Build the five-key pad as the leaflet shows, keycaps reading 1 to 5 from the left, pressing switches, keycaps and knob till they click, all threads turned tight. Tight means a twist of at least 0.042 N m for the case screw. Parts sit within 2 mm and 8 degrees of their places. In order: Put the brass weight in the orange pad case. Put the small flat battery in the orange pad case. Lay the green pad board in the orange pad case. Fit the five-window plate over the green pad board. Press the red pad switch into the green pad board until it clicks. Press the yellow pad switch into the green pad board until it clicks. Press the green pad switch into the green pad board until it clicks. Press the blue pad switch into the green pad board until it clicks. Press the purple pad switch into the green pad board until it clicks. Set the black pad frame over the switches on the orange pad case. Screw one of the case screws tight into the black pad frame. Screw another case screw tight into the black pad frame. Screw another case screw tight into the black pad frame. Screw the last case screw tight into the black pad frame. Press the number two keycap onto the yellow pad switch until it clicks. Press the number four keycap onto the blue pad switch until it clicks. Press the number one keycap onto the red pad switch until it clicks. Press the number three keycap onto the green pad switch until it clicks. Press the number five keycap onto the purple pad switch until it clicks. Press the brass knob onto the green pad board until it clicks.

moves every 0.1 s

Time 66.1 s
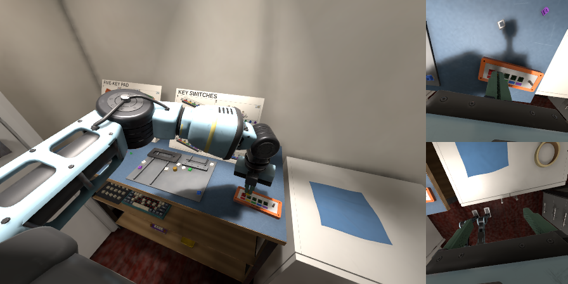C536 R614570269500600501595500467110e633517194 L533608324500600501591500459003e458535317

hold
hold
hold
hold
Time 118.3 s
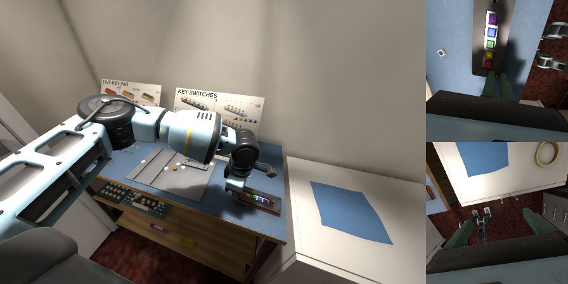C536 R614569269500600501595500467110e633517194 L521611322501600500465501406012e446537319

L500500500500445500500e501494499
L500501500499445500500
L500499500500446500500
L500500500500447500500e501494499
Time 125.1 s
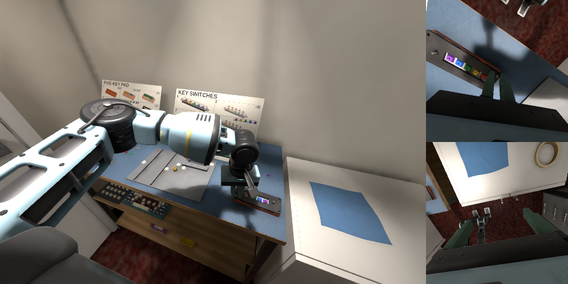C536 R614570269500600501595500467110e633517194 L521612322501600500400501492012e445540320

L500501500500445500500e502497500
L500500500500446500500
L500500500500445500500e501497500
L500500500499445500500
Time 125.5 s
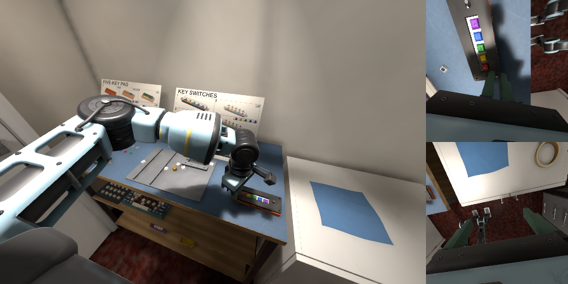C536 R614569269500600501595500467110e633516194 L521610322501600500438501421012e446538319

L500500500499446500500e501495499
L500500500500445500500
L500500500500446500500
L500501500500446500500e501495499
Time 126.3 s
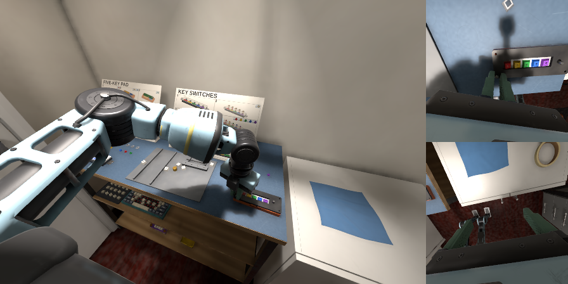C536 R614569269500600501595500467110e633517194 L521611322501600500584499446012e447535319

L500500500500445500500e502495499
L500501500500446500500
L501500500500446500500e502492498
L500500500500446500500
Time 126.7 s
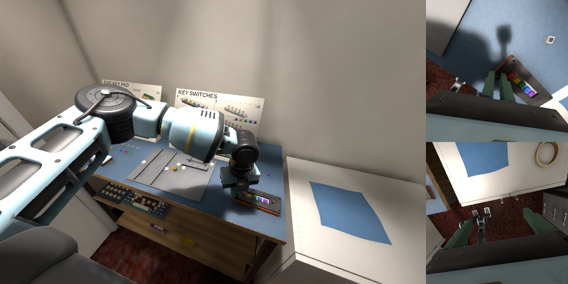C536 R614570270500600501595500467110e633517194 L521612322501600500597499525012e448533319

L500500500500446500500
L499501500500446500500e501494499
L500500500500446500500
L500500500500449500500e503491498
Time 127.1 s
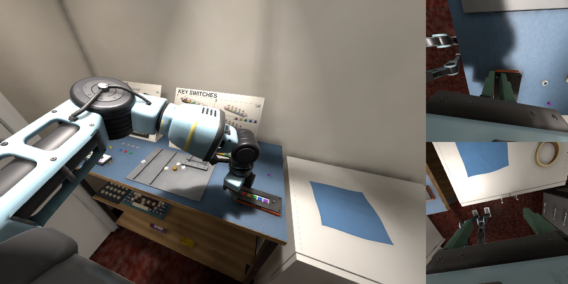C536 R614569269500600501595500467110e633517194 L521611322501600500548500588012e448529318

L501500500500469500500
L500500500500489500500
hold
hold
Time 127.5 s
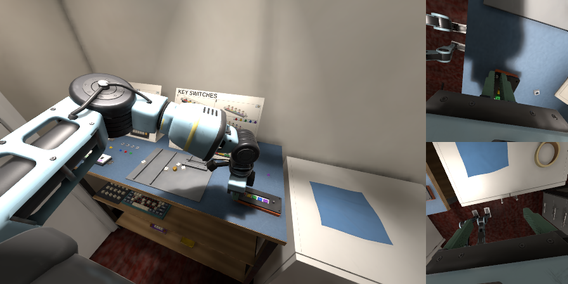C536 R614569269500600501595500467110e633517194 L521611322501600500530500595012e449528317

L500500500500500500488
hold
hold
hold
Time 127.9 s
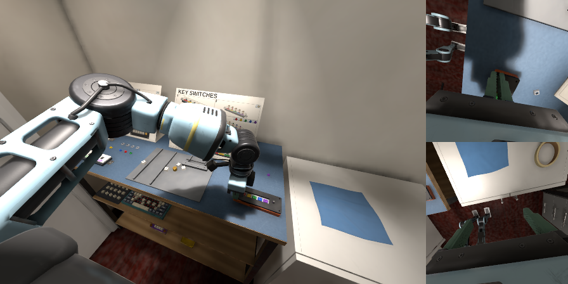C536 R614569269500600501595500467110e633517194 L521611322501600500530500595005e449528317

L500500500500504500500
L500500500500523500500
L500500500500544500500
L500500500500553500500e496507502
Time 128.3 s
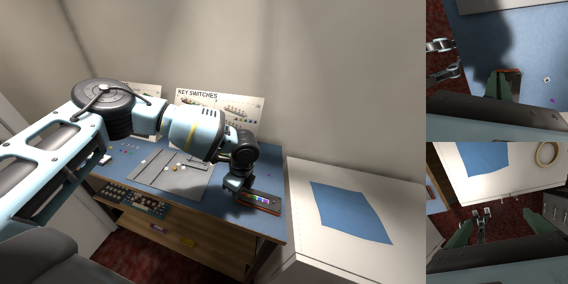C536 R614569269500600501595500467110e633517194 L521611322501600500569499572005e448530318

L500500500500554500500
L500500500500554500500e497504501
L500500500500554500500
L500500500500554500500
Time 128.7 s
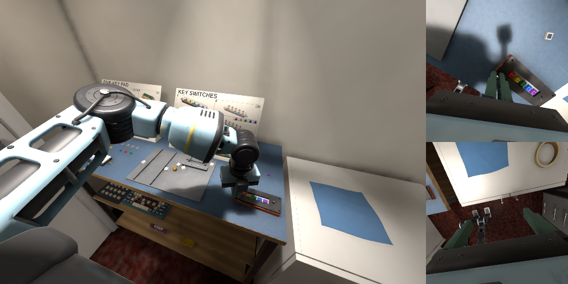C536 R614569269500600501595500467110e633517194 L521611322501600500600499499005e448533319

L500500500500554500500e499505501
L500500500500554500500
L500500500500554500500
L500500500500554500500e498505501
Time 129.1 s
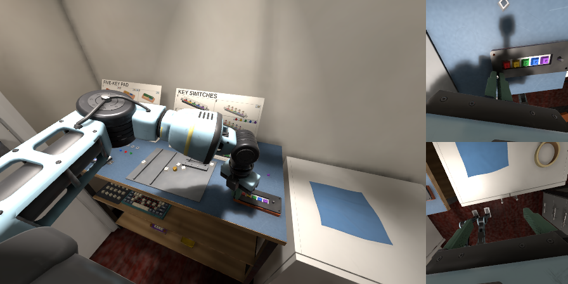C536 R614569269500600501595500467110e633517194 L521611322501600500567499426005e447536319

L500500500500555500500
L500500500500554500500e500502500
L500500500500554500500
L500500500500554500500
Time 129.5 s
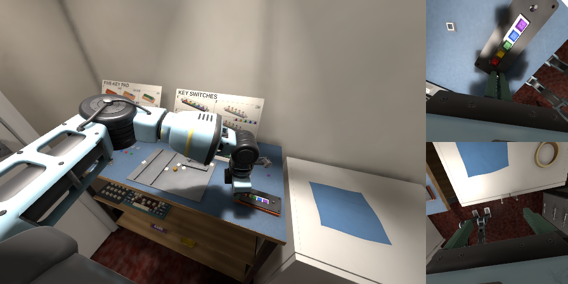C536 R614570269500600501595500467110e633517194 L521612322501600500490500400005e446538320

L500500500500555500500e499504501
L500500500500555500500
L500500500501554500500
L500500500501555500500e499500500
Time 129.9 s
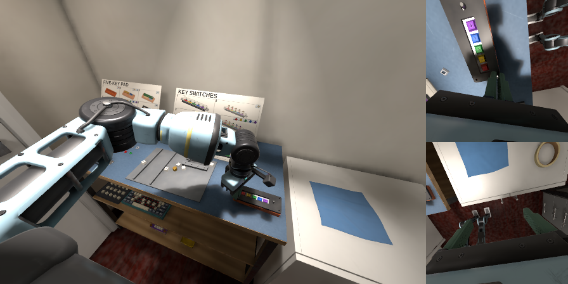C536 R614569269500600501595500467110e633517194 L521611322501600500420501440005e446539320

L500500500500555500500
L500500500500554500500
L500500500500555500500e500502500
L500500500500554500500
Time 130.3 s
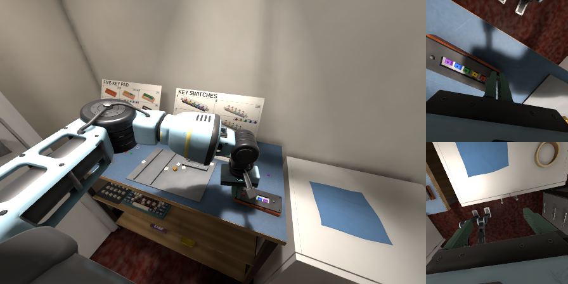C536 R614570269500600501595500467110e633517194 L521611322501600500402501519005e445540320

L501500500500554500500
L501500500500555500500e500501500
L501500499500555500500
L500500499500555500500
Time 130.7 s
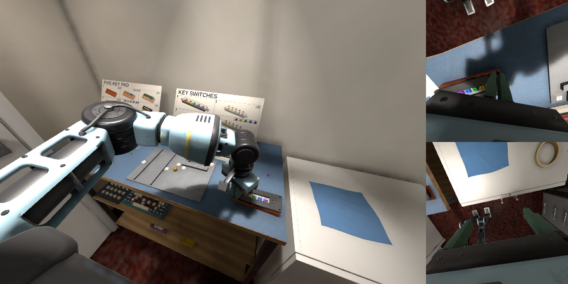C536 R614570269500600501595500467110e633517194 L521612322501600500447500585005e445541320

L500500499500551500500
L500500499500531500500e501499500
L500500500500511500500
hold
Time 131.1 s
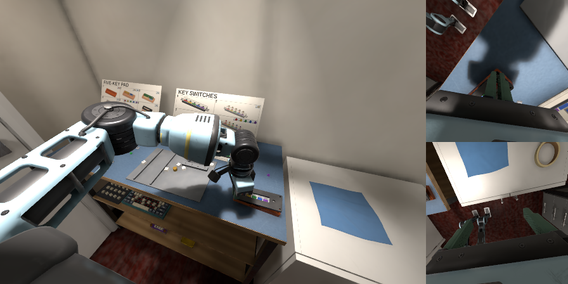C536 R614570269500600501595500467110e633517194 L521611322501600500483500599005e445542320

hold
L500500500500500500510
L500500499500500500507
hold
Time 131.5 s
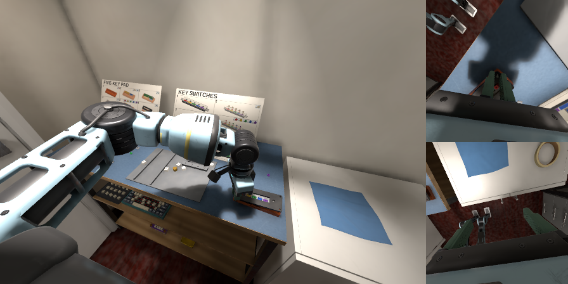C536 R614570269500600501595500467110e633517194 L521611322501600500483500599012e445542320

hold
L500500501500496500500
L500500501500477500500
L500500500500457500500
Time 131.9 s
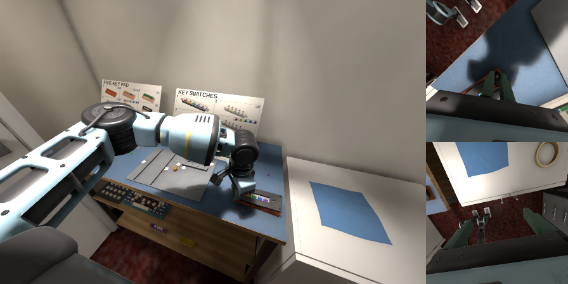C536 R614570269500600501595500467110e633517194 L521611322501600500460500591012e445542320

L500500500500448500500e501497500
L500500500500446500500
L500500499500445500500e501497500
L500500500500446500500
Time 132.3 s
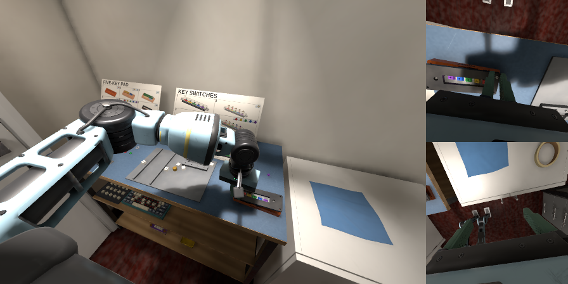C536 R614569269500600501595500467110e633516194 L521611322501600500406501533012e445540320

L500500500500446500500e501495499
L500500500500446500500
L500500500500445500500
L500502500499446500500e501497500
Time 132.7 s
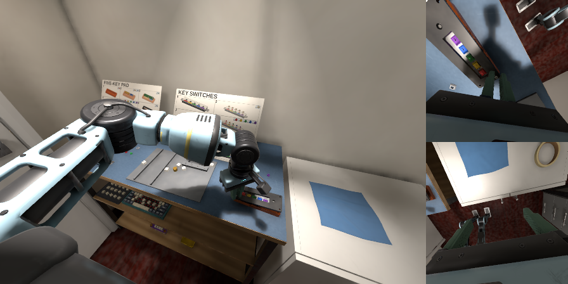C536 R614570269500600501595500467110e633517194 L521611322501600500412501453012e445540320

L500501501500445500500
L499500500500445500500
L499500501500446500500e500497500
L500500500500446500500
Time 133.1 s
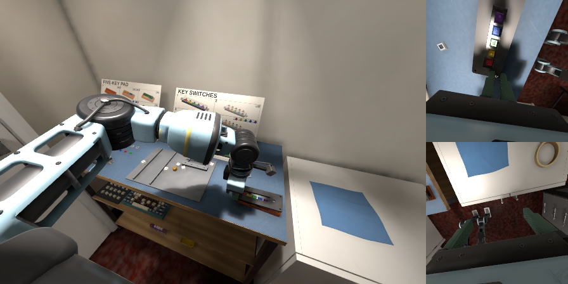C536 R614569269500600501595500467110e633516194 L521610322501600500475501403012e446537319

L501500500500445500500e502495499
L501499500500445500500
L500500500499446500500e501494499
L499501500499446500500
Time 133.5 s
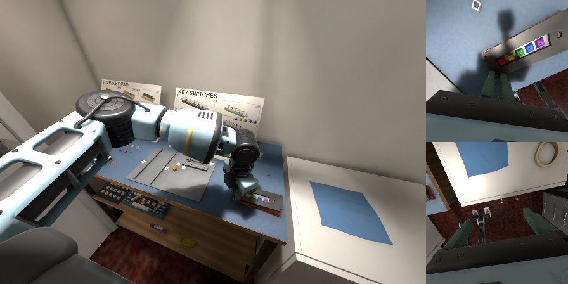C536 R614569269500600501595500467110e633517194 L521611322501600500555499416012e446536319

L500500501500446500500
L500500500500446500500e503495499
L500500500500446500500
L500500500500446500500e501494499
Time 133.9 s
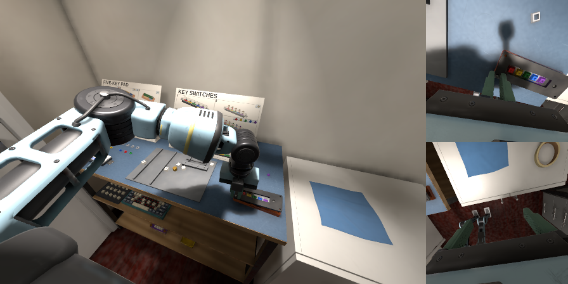C536 R614569269500600501595500467110e633517194 L521611322501600500599499484012e447534319

L500500500500447500500
L500500500500446500500e503492498
L500500500500446500500
L500501500500446500500
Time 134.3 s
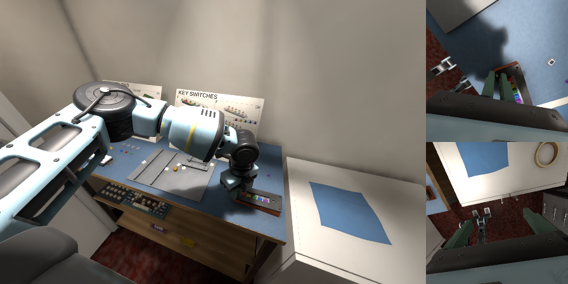C536 R614570269500600501595500467110e633517194 L521612322501600500579499561012e448531319

L499503499500445500500e502495499
L500500501500449500500
L500500500500469500500
L500500501500489500500
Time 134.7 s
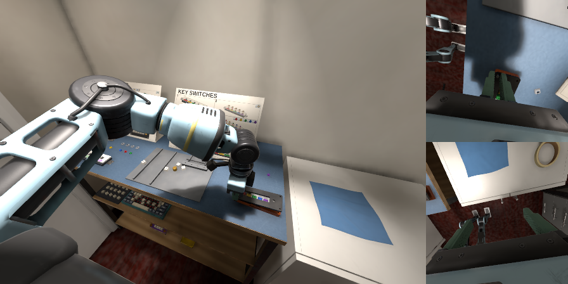C536 R614569269500600501595500467110e633517194 L521611322501600500531500595012e448529318

hold
hold
hold
L500500500500500500488
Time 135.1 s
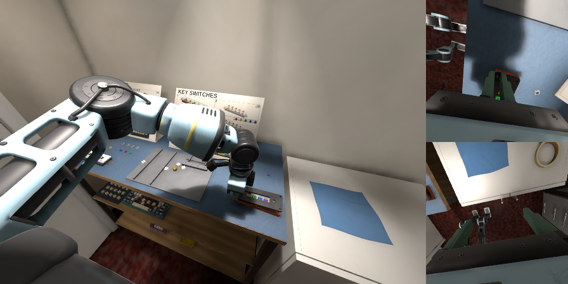C536 R614569269500600501595500467110e633517194 L521611322501600500531500595011e448529318

hold
hold
hold
L500500500500511500500
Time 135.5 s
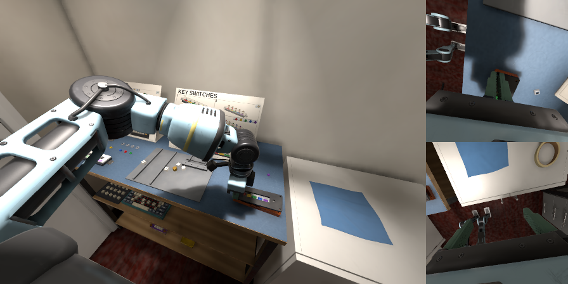C536 R614569269500600501595500467110e633517194 L521611322501600500533500594005e448529318

L500500500500532500500e500501501
L500500500500548500500
L500500500501554500500
L500500499500555500500e499505501
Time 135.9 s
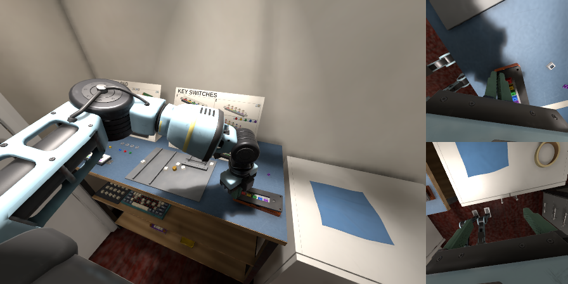C536 R614568269500600501595500467110e633517194 L521610322501600500587499550005e447530318

L500500499500555500500
L500500500500555500500
L500501499500555500500e497508502
L500501499500554500500
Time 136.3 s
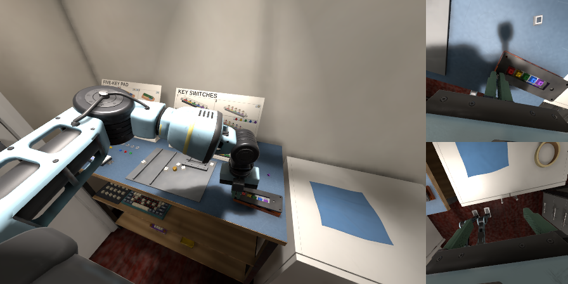C536 R614569269500600501595500467110e633516194 L521610321501600500595499470005e447533319

L500501500500555500500e498505501
L500501500500555500500
L500501500500554500500e501502500
L500501500500554500500
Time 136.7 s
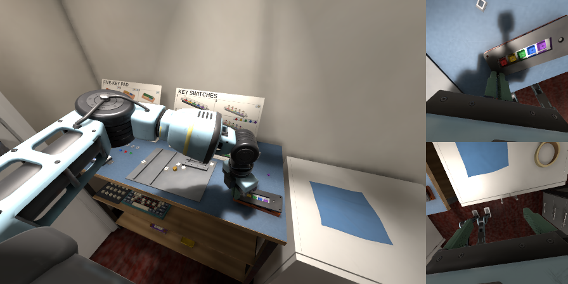C536 R614569269500600501595500467110e633517194 L521611322501600500542500409005e446536319

L501501500500554500500
L501501500500555500500
L500501500500555500500e499504501
L500501500500554500500
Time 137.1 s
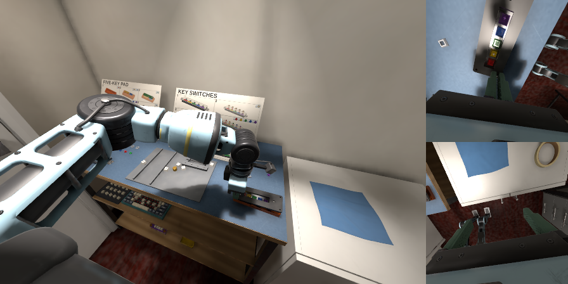C536 R614569269500600501595500467110e633516194 L521610322501600500462500407005e446537319

L500501500500555500500e500502500
L500501500500556500500
L500501500500555500500
L500501500500554500500e499504501
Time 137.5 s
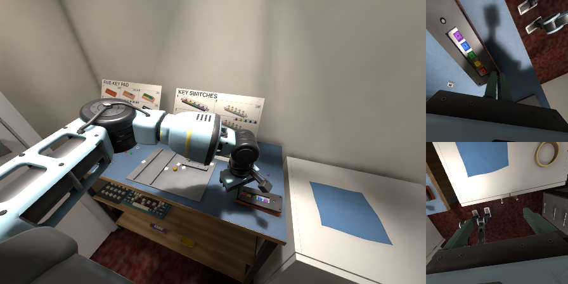C536 R614569269500600501595500467110e633517194 L521611322501600500406501466005e446540320

L500501500500555500500
L500501500500555500500e500501500
L500501500500555500500
L500501499500555500500
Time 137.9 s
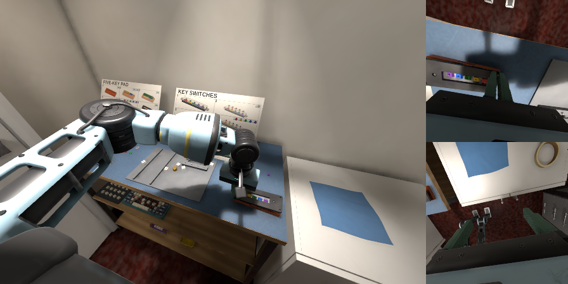C536 R614569269500600501595500467110e633517194 L521611322501600500411501547005e445540320

L500501499500554500500e499502500
L500501500500554500500
L501501500500554500500
L501501499500544500500e500501500
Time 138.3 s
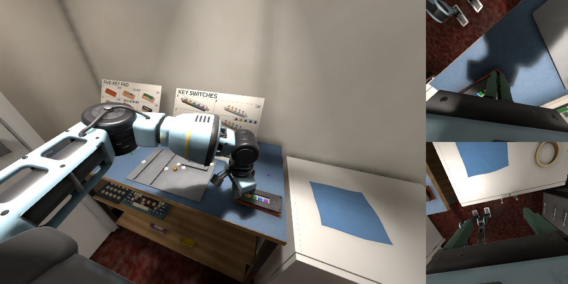C536 R614569269500600501595500467110e633517194 L521611322501600500472500596005e445542320

L500501499500522500500
L500501499500507500500
hold
hold
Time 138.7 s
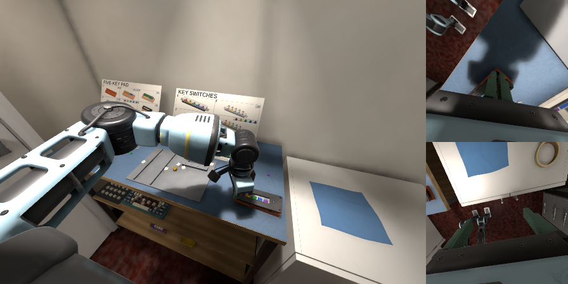C536 R614569269500600501595500467110e633517194 L521611322501600500484500599005e445542320

L500501499500500500510
L500501499500500500507
hold
hold
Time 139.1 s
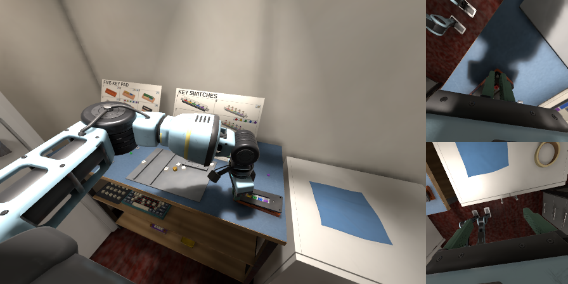C536 R614569269500600501595500467110e633517194 L521611322501600500484500599012e445542320

L500500500500490500500
L500501500499468500500
L500501500500452500500e500498500
L500500500500447500500
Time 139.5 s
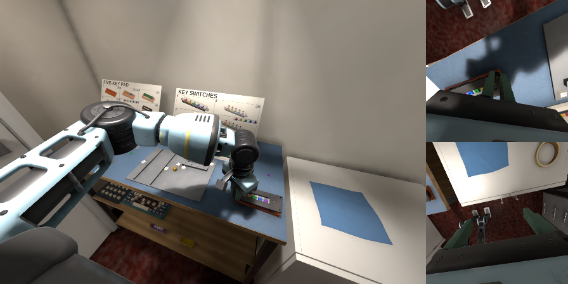C536 R614569269500600501595500467110e633517194 L521611321501600500437501578012e445541320

L500501500500447500500e501498500
L500501500500447500500
L500501500500447500500e502495499
L500500500500447500500
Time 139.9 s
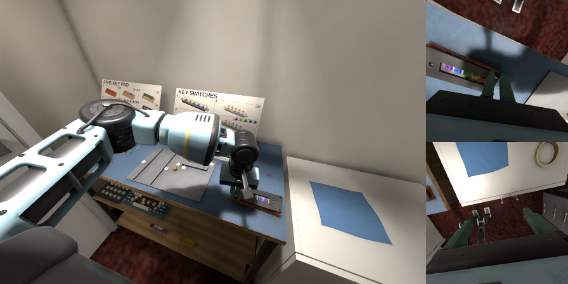C536 R614569269500600501595500467110e633517194 L521611322501600500400501508012e445541320

L501500501500447500500
L500501500500447500500e502497500
L500501500500447500500
L500501500500447500500
